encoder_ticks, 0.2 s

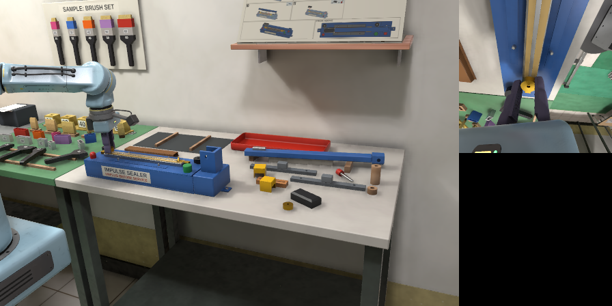R joints -58 80 -86 109 52 99 168, 541 95 79, 1 0 -100, -93 -36 -1, 21. Torso joints 527. Base. Camera -286 -693 454, 84 41 -35, 42 -90 -5
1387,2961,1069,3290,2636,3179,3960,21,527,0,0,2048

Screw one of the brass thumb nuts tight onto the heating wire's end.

1386,2959,1071,3294,2636,3175,3950,31,527,0,0,2048
